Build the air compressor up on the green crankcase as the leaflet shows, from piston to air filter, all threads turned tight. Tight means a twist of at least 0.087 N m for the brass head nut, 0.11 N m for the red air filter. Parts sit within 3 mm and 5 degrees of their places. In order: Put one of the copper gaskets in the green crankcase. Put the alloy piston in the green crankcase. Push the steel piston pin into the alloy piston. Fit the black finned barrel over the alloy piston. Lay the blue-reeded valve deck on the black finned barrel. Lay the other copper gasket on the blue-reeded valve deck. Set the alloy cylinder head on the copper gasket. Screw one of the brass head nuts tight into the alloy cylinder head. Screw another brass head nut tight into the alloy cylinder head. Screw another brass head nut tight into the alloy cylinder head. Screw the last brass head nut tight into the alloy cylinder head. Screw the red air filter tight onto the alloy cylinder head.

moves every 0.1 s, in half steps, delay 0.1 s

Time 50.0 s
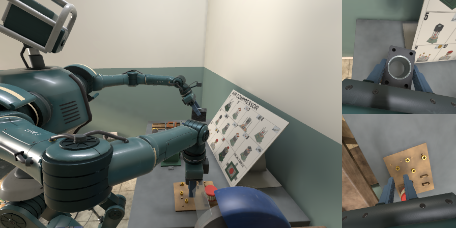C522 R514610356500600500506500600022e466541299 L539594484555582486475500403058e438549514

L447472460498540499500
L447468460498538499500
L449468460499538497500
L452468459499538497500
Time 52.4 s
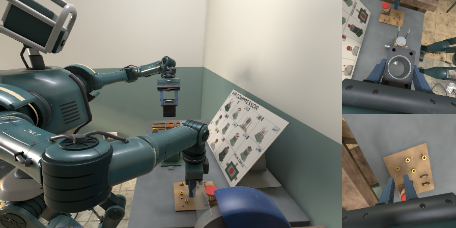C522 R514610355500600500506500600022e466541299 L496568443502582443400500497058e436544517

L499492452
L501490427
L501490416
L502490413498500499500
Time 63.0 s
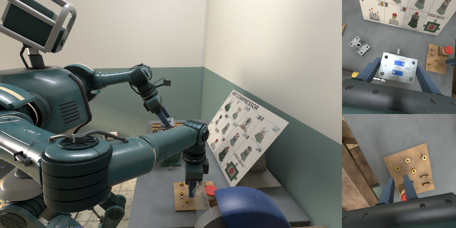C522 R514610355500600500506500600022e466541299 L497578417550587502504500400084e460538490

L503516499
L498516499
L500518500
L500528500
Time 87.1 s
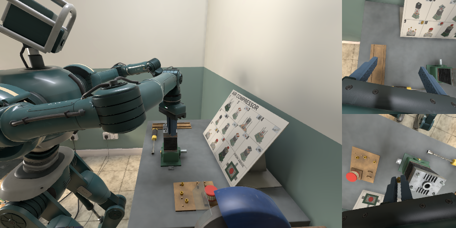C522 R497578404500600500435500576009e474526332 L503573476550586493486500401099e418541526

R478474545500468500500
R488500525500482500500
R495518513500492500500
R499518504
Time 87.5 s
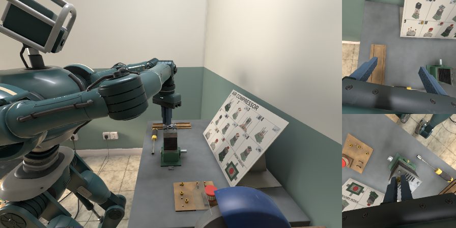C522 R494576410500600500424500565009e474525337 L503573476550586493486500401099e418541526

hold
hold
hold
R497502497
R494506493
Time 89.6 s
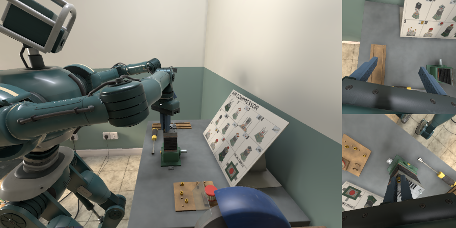C522 R492582409500600500426500567009e475528336 L503573476550586493486500401099e418541526

R498500499499616502500
R498500499500618500500
R498500499500618500500
R500500500500618500500e496480500
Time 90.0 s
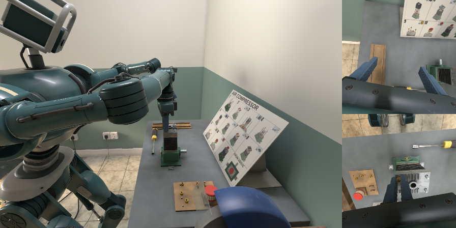C522 R492582409500600500502500600009e474526336 L503573476550586493486500401099e418541526

R500500500499618502500
R500500500499618502500
R500500500500620500500
R500500500498620499500
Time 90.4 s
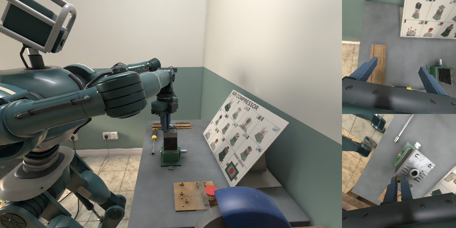C522 R492582409500600500578500563009e473523336 L503573476550586493486500401099e418541526

R500500500497618501500
R500500500499616502500e493476506
R500500500500618500500
R500500500498618499500
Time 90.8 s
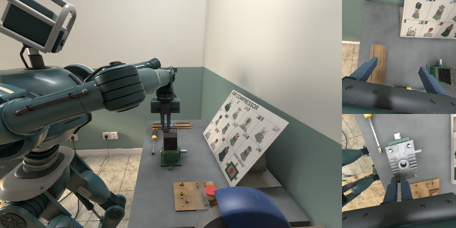C522 R492582409500600500598501481009e472518337 L503573476550586493486500401099e418541526

R500498500498620499500
R500498500500618500500
R500498500500618500500
R500498500500618500500
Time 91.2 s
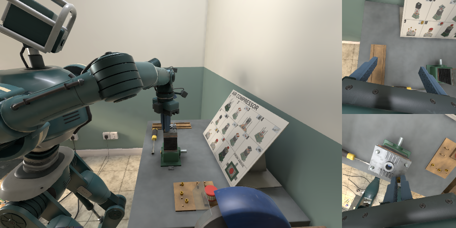C522 R492582409500600500548500412009e471514338 L503573476550586493486500401099e418541526

R500498500499618502500e487472510
R500498500497618501500
R500498500498618499500
R500498500500618500500
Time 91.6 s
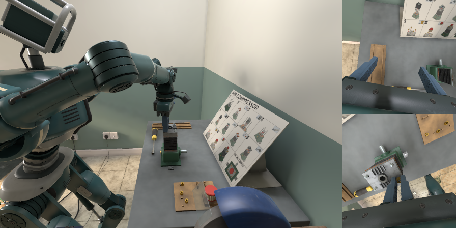C522 R492582409500600500464500407009e468509340 L503573476550586493486500401099e418541526

R500498500500618500500
R500498500498608499500
R500498500498570499500
R500498500500526500500
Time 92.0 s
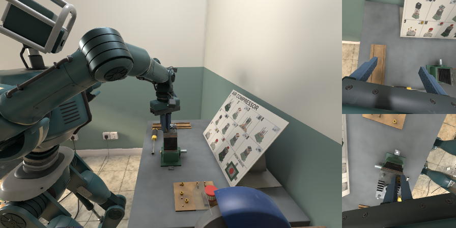C522 R492582409500600500408500462009e466504343 L503573476550586493486500401099e418541526

hold
hold
R500498500500500500512
hold
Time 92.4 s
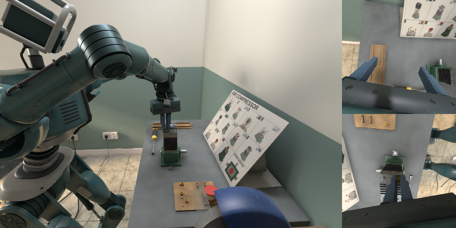C522 R492582409500600500406500466009e466504343 L503573476550586493486500401099e418541526

hold
hold
R500500500500474500500
R500500500500432500500
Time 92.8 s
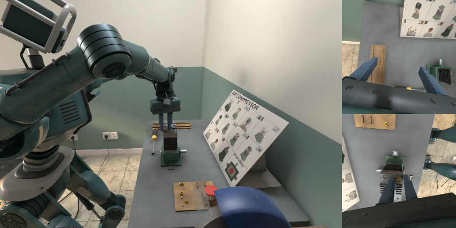C522 R492582409500600500406500467021e465504343 L503573476550586493486500401099e418541526

R500500500500402500500
R501502498500392500500
R500502500500390500500
R500500500500390500500e510520491
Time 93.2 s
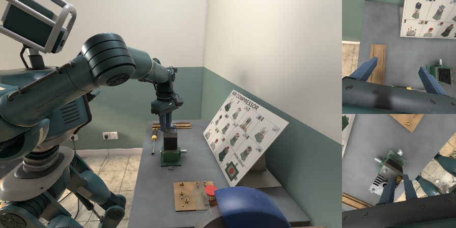C522 R492582409500600500452500412021e469510340 L503573476550586493486500401099e418541526

R500500500500390500500
R498500499500390500500
R500500500502390501500
R500500500502390501500
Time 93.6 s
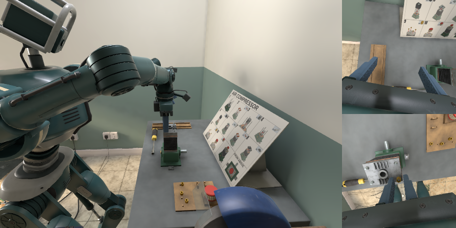C522 R492582409500600500531500405021e471515338 L503573476550586493486500401099e418541526

R500500500501390498500
R500500500501390498500e505514498
R500500500500390500500
R500500500500390500500
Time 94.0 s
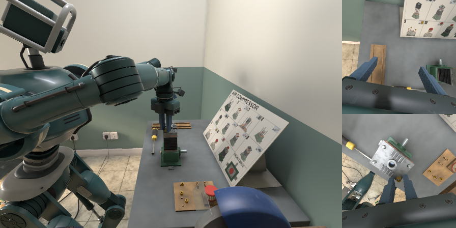C522 R492582409500600500586500449021e472518337 L503573476550586493486500401099e418541526

R500500500500390500500
R500500500500390500500
R499500502502390501500
R500502500500392500500
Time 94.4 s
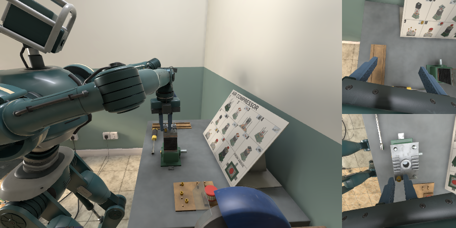C522 R492582409500600500596500527021e473522336 L503573476550586493486500401099e418541526

R500500500500390500500e503510499
R500500500500390500500
R500500500500390500500
R500500500500388500500
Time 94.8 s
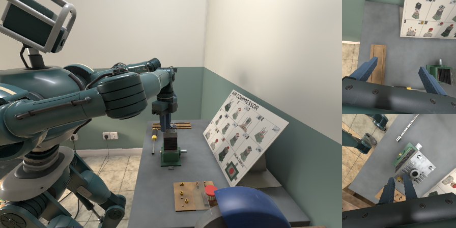C522 R492582409500600500537500593021e474525336 L503573476550586493486500401099e418541526

R500500500500390500500
R500500500502390501500
R500502500500414500500
R500502500500456500500
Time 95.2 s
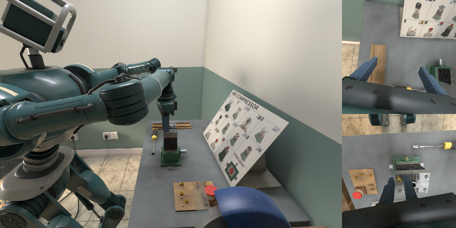C522 R492582409500600500468500595021e475528336 L503573476550586493486500401099e418541526

R499504502
R500506500
R500506500
hold
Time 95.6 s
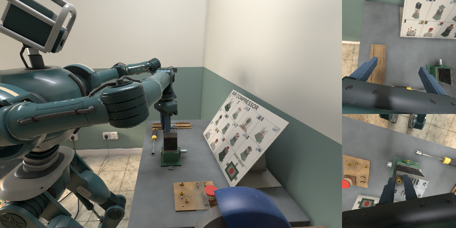C522 R492583409500600500450500587021e475529336 L503573476550586493486500401099e418541526

hold
R501498498500500500496
R501494498500494500500
R500494500500462500500e499494502
R500498500500434500489
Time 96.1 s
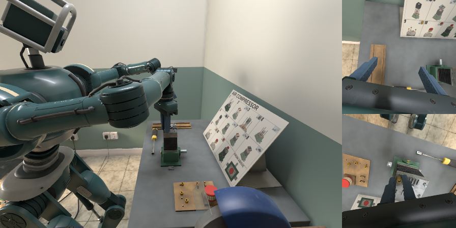C522 R492582409500600500440500580017e475528335 L503573476550586493486500401099e418541526

R500500500500448500500
hold
hold
R500502500500508500500
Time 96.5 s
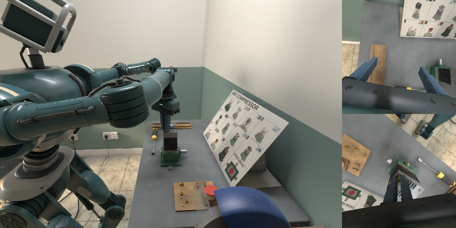C522 R492582409500600500424500564009e475529335 L503573476550586493486500401099e418541526

R500502500500548500500
R500502500498592499500
R500502500497614501500
R500502500499618502500
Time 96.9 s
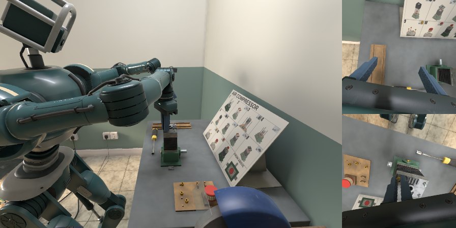C522 R492582409500600500459500591009e475528336 L503573476550586493486500401099e418541526

R500502500500618500500e496480500
R500502500500618500500
R500502500500620500500
R500502500500620500500
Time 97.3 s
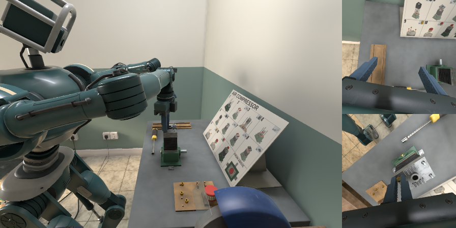C522 R492582409500600500554500584009e474524336 L503573476550586493486500401099e418541526

R500502500500616500500
R500502500497618501500
R500502500499618502500
R500500500500620500500e494478504
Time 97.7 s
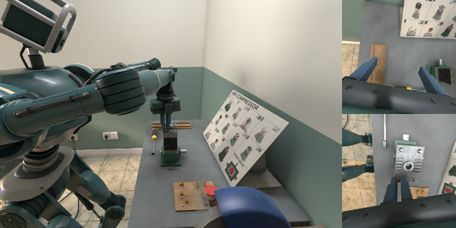C522 R492582409500600500597500524009e473522336 L503573476550586493486500401099e418541526

R500500500498618499500
R500500500497618501500
R500500500500618500500
R500500500500618500500
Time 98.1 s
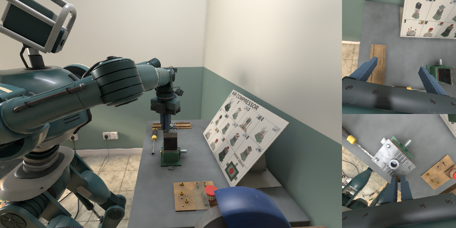C522 R492582409500600500581500441009e472518337 L503573476550586493486500401099e418541526

R500500500500618500500e491474507
R500500500499618502500
R500500500499618502500
R500500500498618499500
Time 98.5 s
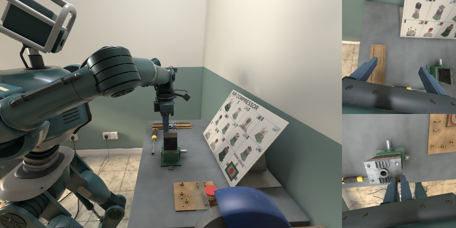C522 R492582409500600500507500400009e470513338 L503573476550586493486500401099e418541526

R500500500498618499500
R500500500500618500500
R500500500499620502500e483470515
R500500500499610502500
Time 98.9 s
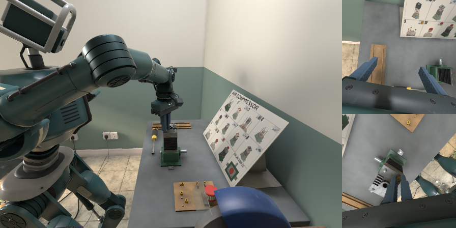C522 R492582409500600500428500430009e468508340 L503573476550586493486500401099e418541526

R500500500498570499500
R500500500500526500500
R500500500500504500500
hold
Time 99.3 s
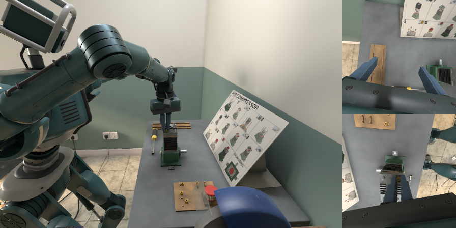C522 R492582409500600500406500466009e466504342 L503573476550586493486500401099e418541526

hold
R500500500500500500508
hold
hold
hold
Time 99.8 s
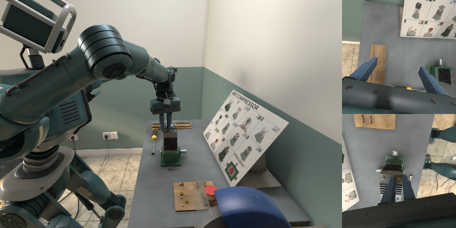C522 R492582409500600500406500467017e466504342 L503573476550586493486500401099e418541526

R500500500500492500500
R500500500500450500500
R500498500500406500500
R500498500500386500500
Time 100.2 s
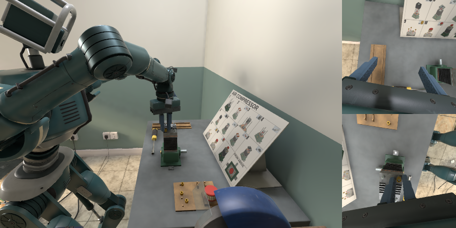C522 R492582409500600500412500453017e466505342 L503573476550586493486500401099e418541526

R500500500500384500500
R500500500500382500500
R500500500503382499500
R500500500503382499500
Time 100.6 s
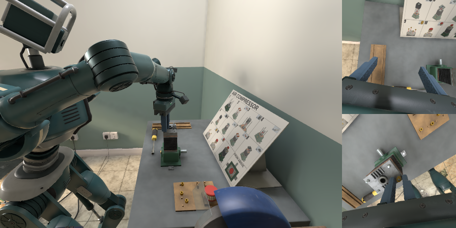C522 R492582409500600500488500401017e470512338 L503573476550586493486500401099e418541526

R500500500500380500500
R500500500500382500500e507516498
R500502500500382500500
R500500500501382498500
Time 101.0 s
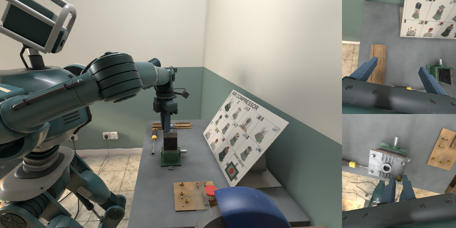C522 R492582409500600500560500420017e471516338 L503573476550586493486500401099e418541526

R500502500500384500500
R500500500502382501500
R500500500502382501500
R500500500500384500500
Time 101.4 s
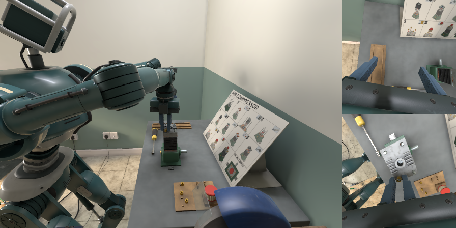C522 R492582409500600500600500506017e473522336 L503573476550586493486500401099e418541526

R500500500500382500500e503512499
R499500502500382500500
R500500500500380500500
R500502500500382500500
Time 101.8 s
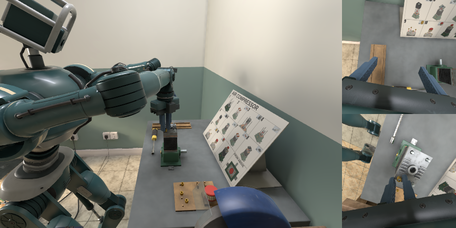C522 R492582409500600500569500573017e474524336 L503573476550586493486500401099e418541526

R500500500502382501500
R500500500502382501500
R500500500501382498500e502506501
R500502500501382498500
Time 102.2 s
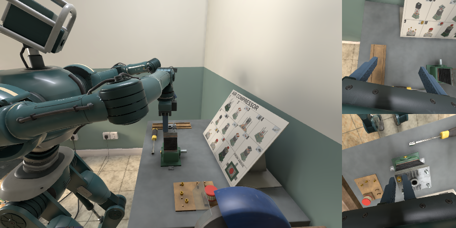C522 R492582409500600500488500599017e474528336 L503573476550586493486500401099e418541526

R500502500500390500489
R500502500500430500500
R500500500500472500500
hold
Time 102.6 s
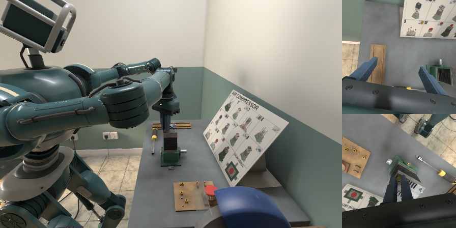C522 R492582409500600500424500565009e475529336 L503573476550586493486500401099e418541526

R500500500500508500500
R500500500500550500500
R500500500500594500504
R500500500500614500500
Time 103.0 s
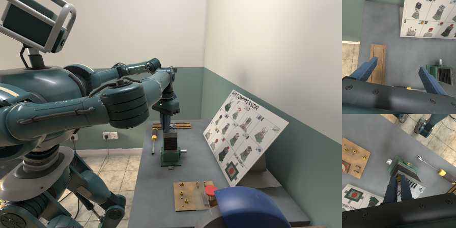C522 R492582409500600500441500581009e475529336 L503573476550586493486500401099e418541526

R500500500499616502500e497486501
R500500500499618502500
R500500500500618500500
R500500500498620499500
